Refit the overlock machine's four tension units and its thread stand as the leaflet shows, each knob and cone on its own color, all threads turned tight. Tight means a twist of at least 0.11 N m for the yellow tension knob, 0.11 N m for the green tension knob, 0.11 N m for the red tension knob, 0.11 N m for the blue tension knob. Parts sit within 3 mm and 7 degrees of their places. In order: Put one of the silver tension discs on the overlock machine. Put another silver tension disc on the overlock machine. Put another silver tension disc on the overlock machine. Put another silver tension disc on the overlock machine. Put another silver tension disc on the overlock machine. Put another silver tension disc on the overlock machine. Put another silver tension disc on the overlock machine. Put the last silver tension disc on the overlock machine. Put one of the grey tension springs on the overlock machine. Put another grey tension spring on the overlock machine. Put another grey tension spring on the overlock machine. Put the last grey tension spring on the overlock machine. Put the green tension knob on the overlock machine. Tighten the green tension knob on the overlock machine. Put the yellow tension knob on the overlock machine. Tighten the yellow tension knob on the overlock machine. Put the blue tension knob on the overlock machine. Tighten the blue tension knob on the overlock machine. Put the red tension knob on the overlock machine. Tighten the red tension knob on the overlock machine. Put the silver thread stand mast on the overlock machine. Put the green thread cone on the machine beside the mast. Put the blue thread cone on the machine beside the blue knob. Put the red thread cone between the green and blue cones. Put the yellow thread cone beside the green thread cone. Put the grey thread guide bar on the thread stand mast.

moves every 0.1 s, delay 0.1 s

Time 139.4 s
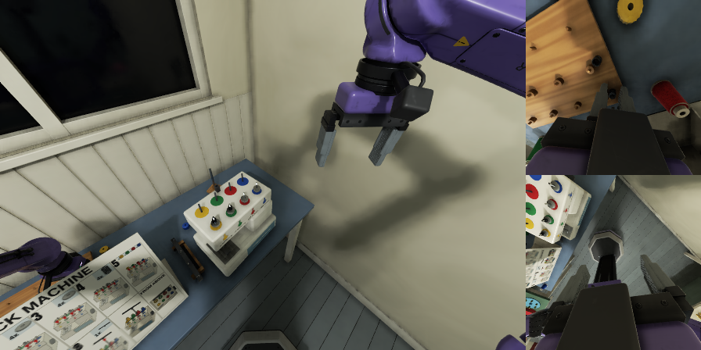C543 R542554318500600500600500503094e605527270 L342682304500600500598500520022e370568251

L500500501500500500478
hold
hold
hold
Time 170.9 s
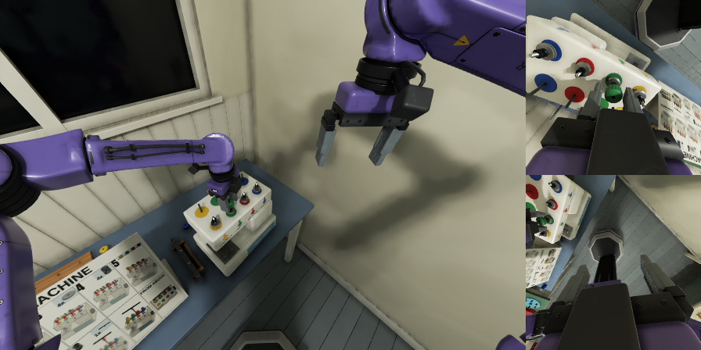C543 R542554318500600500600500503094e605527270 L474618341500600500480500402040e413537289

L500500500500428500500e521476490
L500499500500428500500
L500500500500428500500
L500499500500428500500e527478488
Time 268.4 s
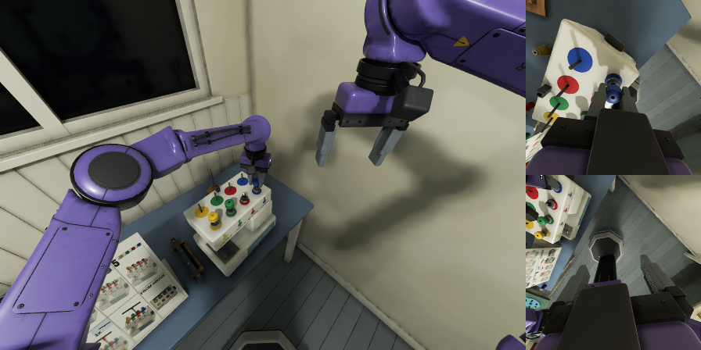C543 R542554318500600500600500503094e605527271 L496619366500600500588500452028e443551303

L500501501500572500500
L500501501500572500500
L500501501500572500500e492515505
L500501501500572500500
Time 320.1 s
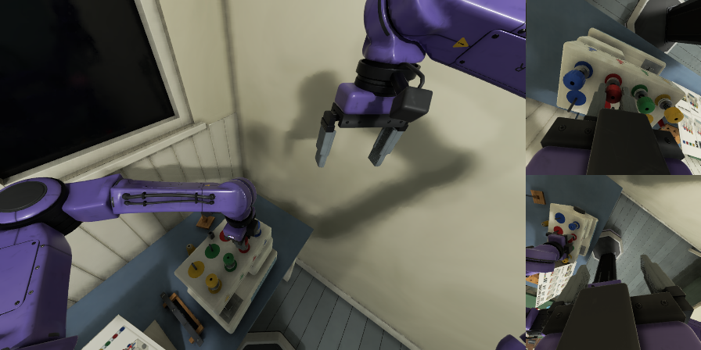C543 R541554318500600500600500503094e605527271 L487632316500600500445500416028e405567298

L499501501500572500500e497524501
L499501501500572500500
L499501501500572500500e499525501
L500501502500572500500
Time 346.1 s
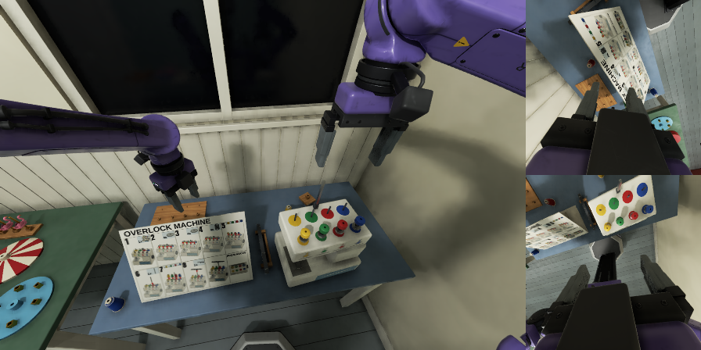C543 R541554318500600500600500503094e605527270 L442608335501600499453499412050e422514265

L444541523501490501500
L443542520501489501500
L442543518501489501500
L442544516501489501500
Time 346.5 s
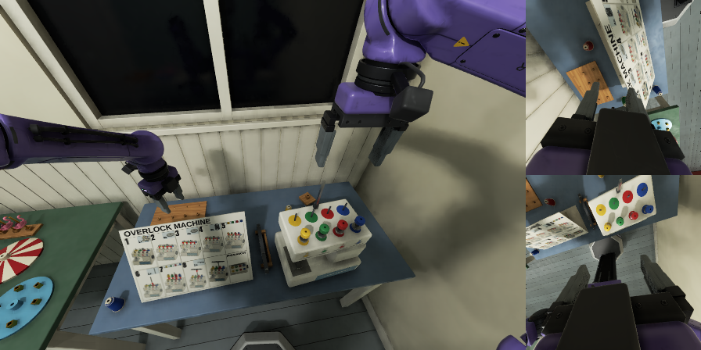C543 R541554318500600500600500503094e605527270 L423622343501600499464499407050e415522274

L442544513501489501500
L443545510501489500500
L443546507501488500500
L444548504501488501500
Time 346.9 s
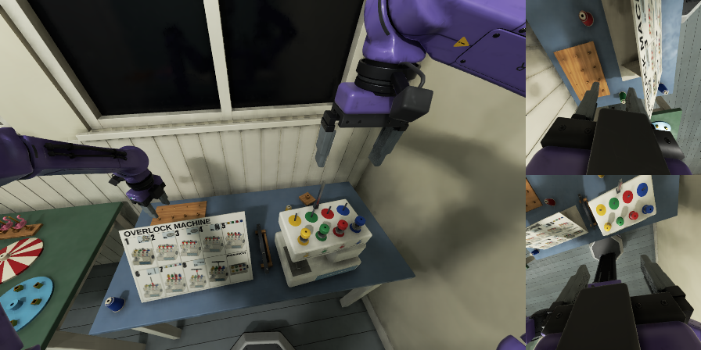C543 R541554318500600500600500503094e605527270 L404636347501600499476499403050e407532281

L444549501501488501500
L445550497501488501500
L446550494501488501500
L447550491501488501500
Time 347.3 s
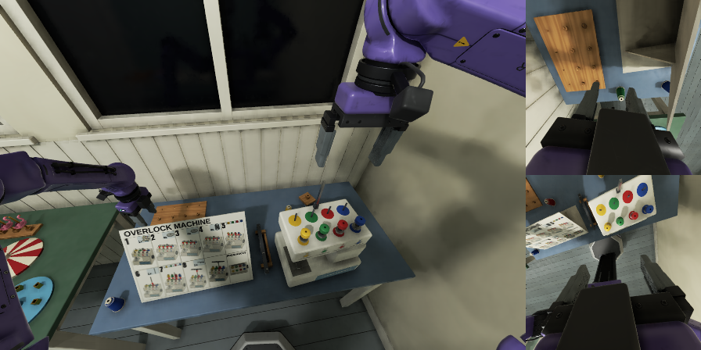C543 R541554318500600500600500503094e605527270 L386653347501600499489499401050e400545286

L447550488501489501500
L447549484501489500500
L449548482501489500500
L458543483501490500500
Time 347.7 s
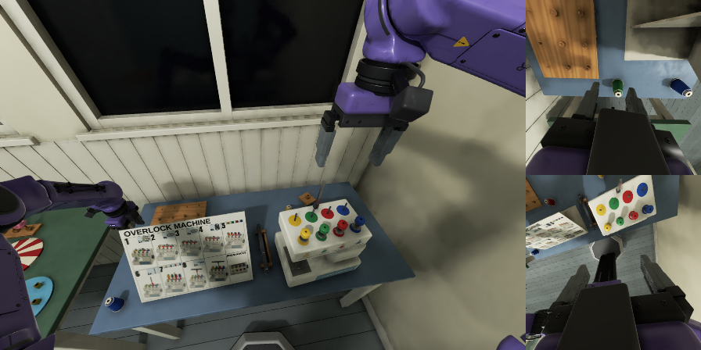C543 R541554318500600500600500503094e605527270 L369669343500600499502499400050e392559286

L469536486501492501500
L483523492
L492511496
hold
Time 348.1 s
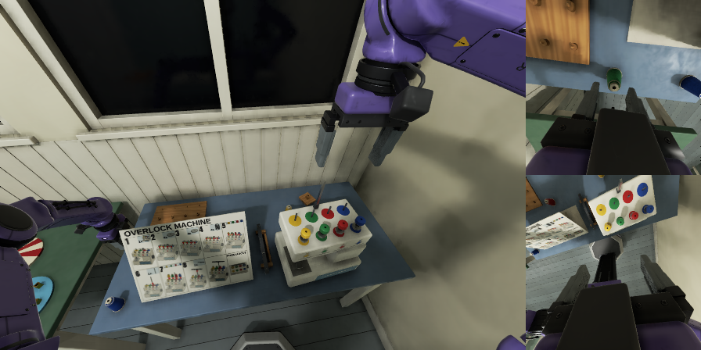C543 R541554318500600500600500503094e605527270 L359681338500600500510500401050e389568286

hold
hold
hold
L500508500
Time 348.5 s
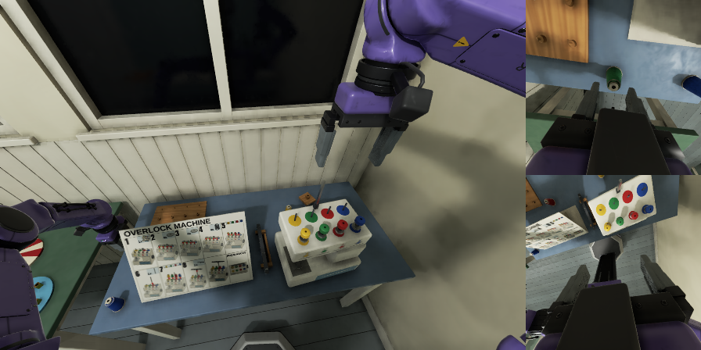C543 R541554318500600500600500503094e605527270 L358681338500600500511500401050e389568286

L501516499499500500500
L501521499
L501520499
L500516500
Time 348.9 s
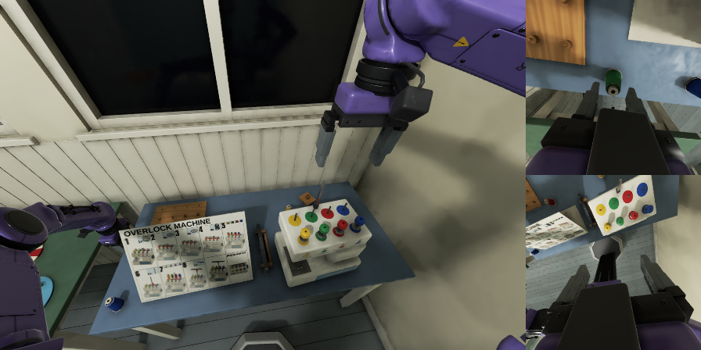C543 R541554318500600500600500503094e605527270 L359687338500600499511499401050e390573287

L500511500
L500506500
hold
hold
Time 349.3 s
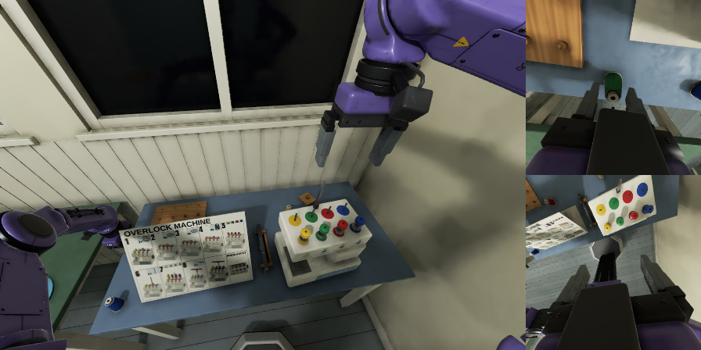C543 R541554318500600500600500503094e605527270 L359690338500600499511499401050e390576287

L500500500500500500460
L500500500500500500460
L500500500500500500465
hold
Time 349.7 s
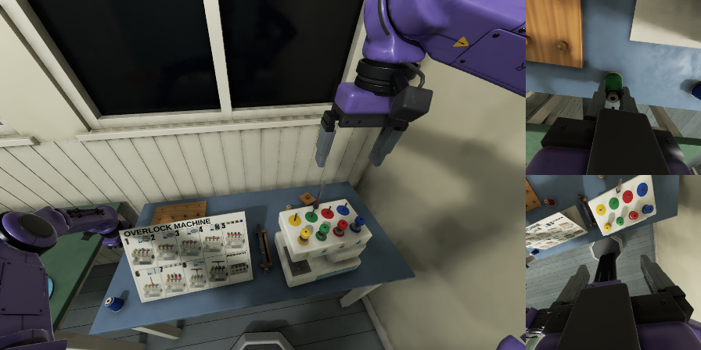C543 R541554318500600500600500503094e605527270 L359690338500600499511500401028e390576287

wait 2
L500487499
L500472499
L500452500
L501440500
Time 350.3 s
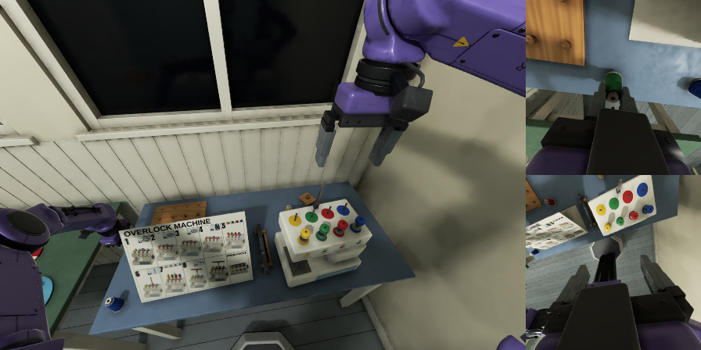C543 R541554318500600500600500503094e605527270 L359683338500600500511500401028e389569286

L501432500
L500430500e503451484
L500429499e505453483
L500431499e506458482
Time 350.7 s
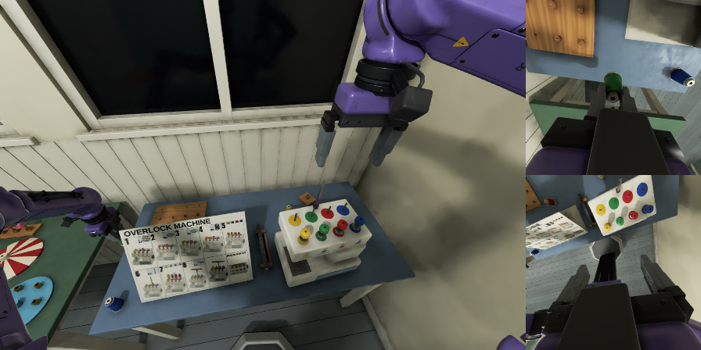C543 R541554318500600500600500503094e605527270 L359660338500600500511500401028e390552281

L500440499e506466483
L500452500e505475487
L500470500e504485493
Le502493497
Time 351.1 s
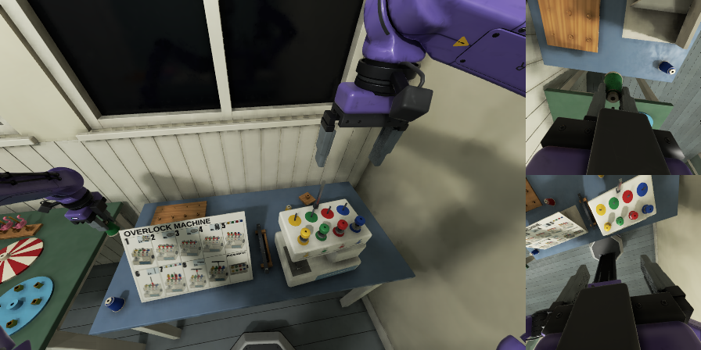C543 R541554318500600500600500503094e605527270 L358643338500600500511500401028e391542276

hold
hold
hold
hold
B500500497
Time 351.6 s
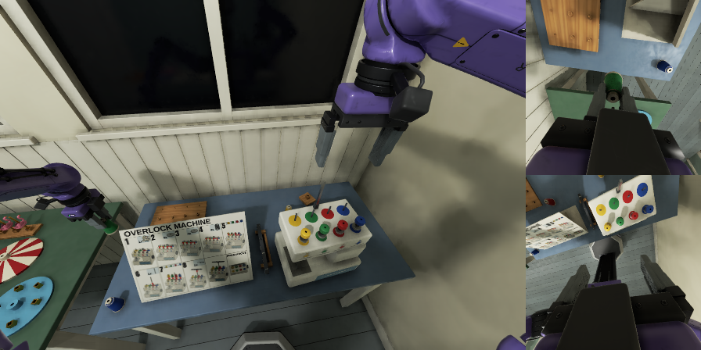C543 R541554318500600500600500503094e605527270 L359642338500600499511499401028e392542275

B500500487
B500500471
L502499501 B500500455
R503500500 B500500442
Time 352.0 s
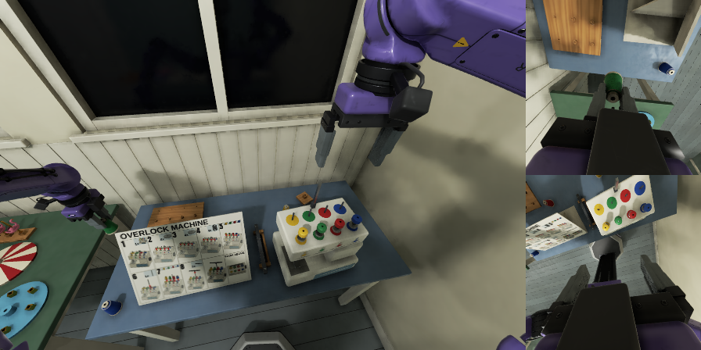C543 R542554318500600500600500503094e606527268 L359642338500600500511500401028e393542277

B500500432
R503500499 L502499501 B500500425
B500500421
B500500421
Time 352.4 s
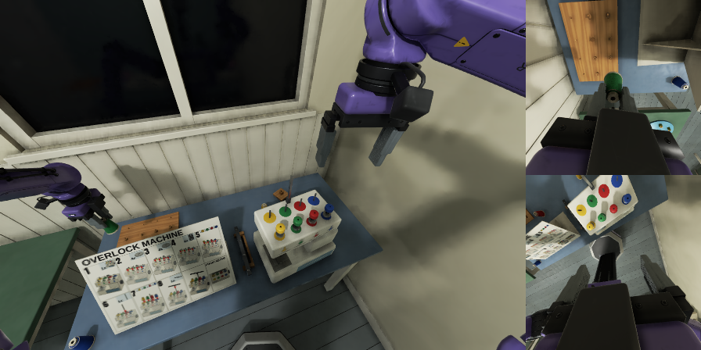C543 R542554318500600500600500503094e606527267 L359642338500600499511499401028e393542279

B500500424
B500500430
B500500439
B500500451
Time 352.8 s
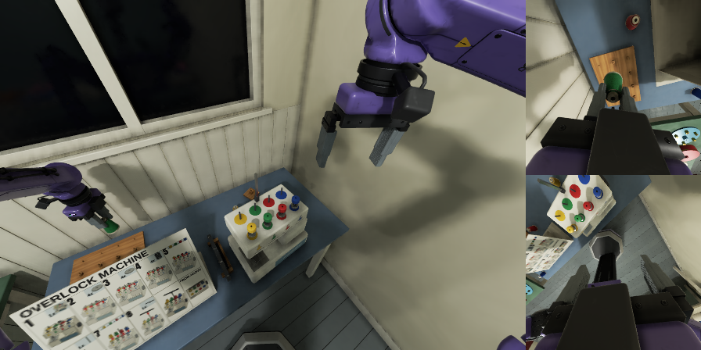C543 R542554318500600500600500503094e606527268 L359642339500600499511499401028e393542278

L499500499 B500500466
R498500500 L498501498 B500500482
hold
R497500500 L498501498
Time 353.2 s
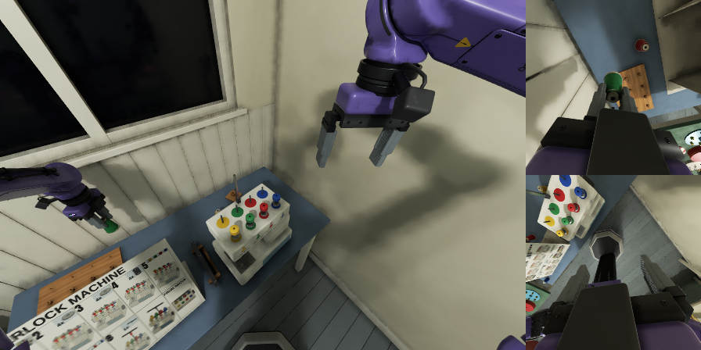C543 R542554318500600500600500503094e605527270 L359642338500600499511499401028e391542275

hold
hold
hold
L503499500
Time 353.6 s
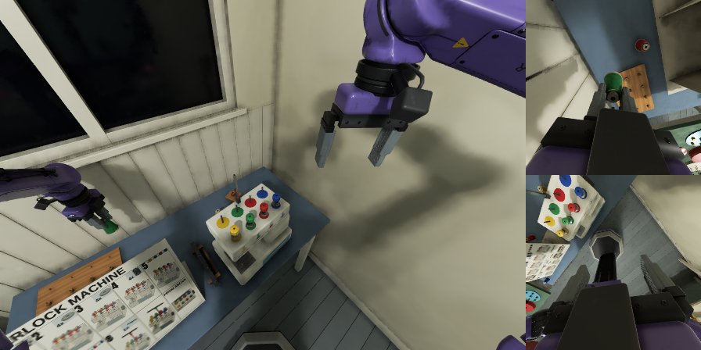C543 R541554318500600500600500503094e605527270 L359642338500600499511499401028e392542275

L513495501500504500500
L527490503500508500500
L545486506500513500500
L559484508500517500500
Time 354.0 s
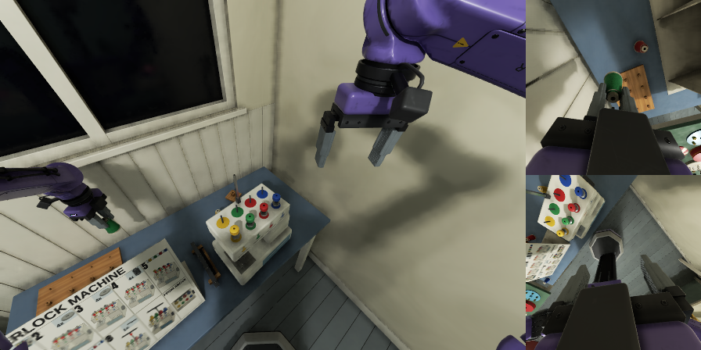C543 R541554318500600500600500503094e605527270 L364640339500600500506500400028e394538275

L568484509500519500500
L571483510500520499500
L571484509500520499500
L570483509500520499500
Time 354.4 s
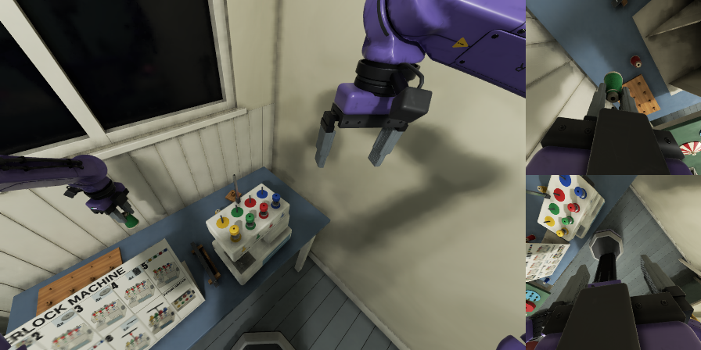C543 R541554318500600500600500503094e604527270 L385635342499600500484500401028e402531275

L570483509500520499500
L570482509500520499500
L571482508500521500500
L571482507500521500500
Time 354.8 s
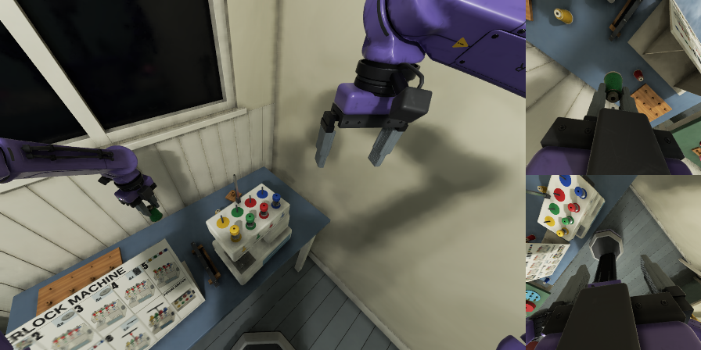C543 R541554318500600500600500503094e605527270 L409629345500600500462500408028e410526276

L571482505500520500500
L570482504500520499500
L570483503500520499500
L570483503500520499500
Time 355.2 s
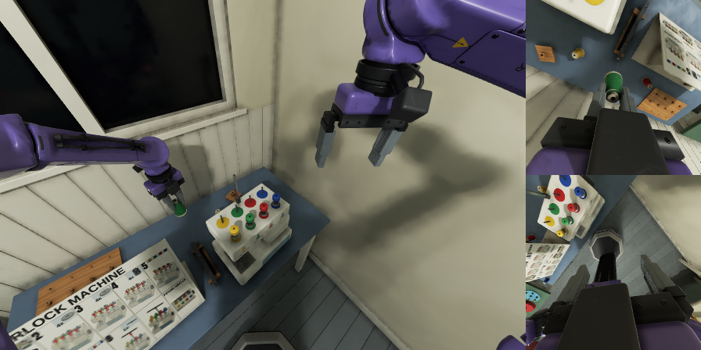C543 R541554318500600500600500503094e605527270 L432623347499600500441500419028e419523278

L571485504500520499500
L571486505500520499500
L572488506500520499500
L570491506500519500500
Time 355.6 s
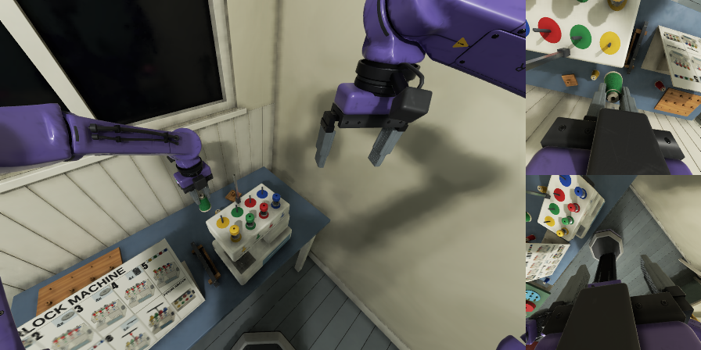C543 R541554318500600500600500503094e605527270 L456618348500600500424500435028e428523281

L561497507500517500500
L548502506500513500500
L528504504500508499500
L513502502
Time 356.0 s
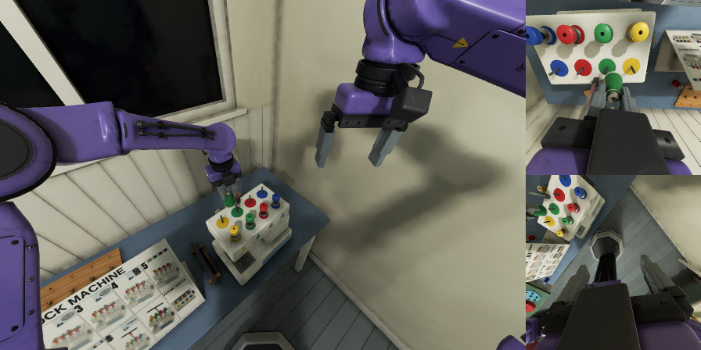C543 R541554318500600500600500503094e604527270 L475617351499600500413499450028e437526286

hold
hold
hold
hold
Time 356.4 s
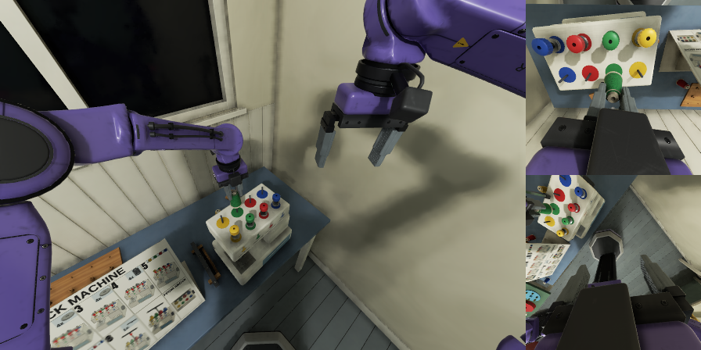C543 R541554318500600500600500503094e605527270 L477618351500600500412500452028e437526286

L500503501500500501500
L499507501
L499510500
L499513500
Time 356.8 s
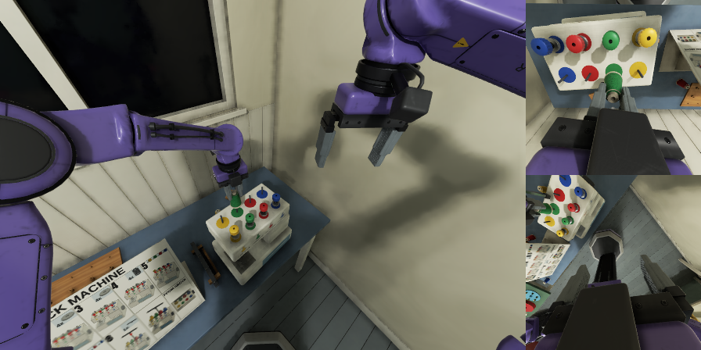C543 R541554318500600500600500503094e605527270 L477619351500600500412500452028e438527287

L500519499
L500526500
L500528500
L500525500
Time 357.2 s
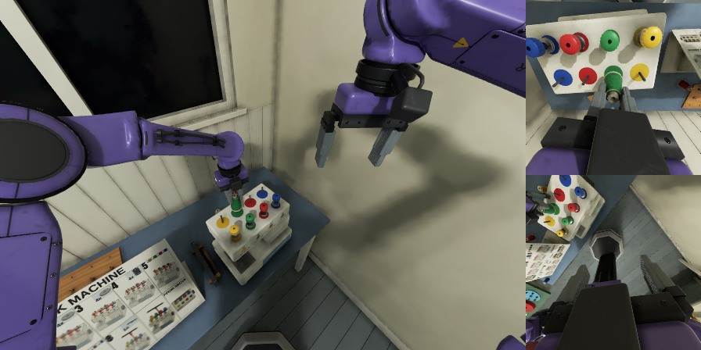C543 R541554318500600500600500503094e605527270 L477625351499600500412499452028e439530290

L500516500
hold
hold
hold
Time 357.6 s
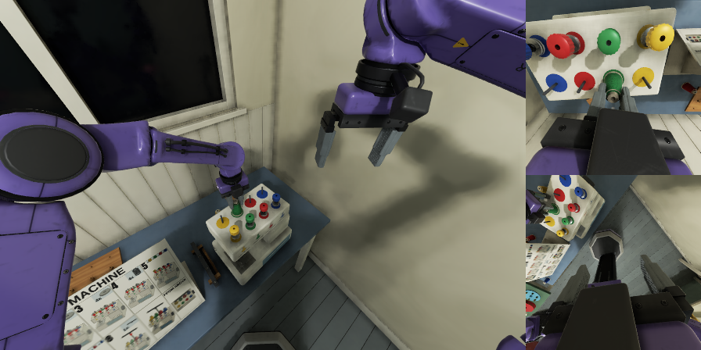C543 R541554318500600500600500503094e605527270 L477631351500600500412500452028e439531291

hold
L500500500500500501522
hold
hold
hold
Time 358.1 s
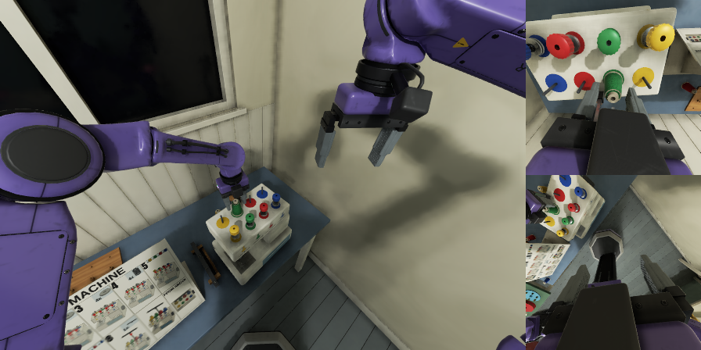C543 R541554318500600500600500503094e605527270 L477631351499600500412499452050e440531291

L500498499
L500489499
L500478499
L500462500
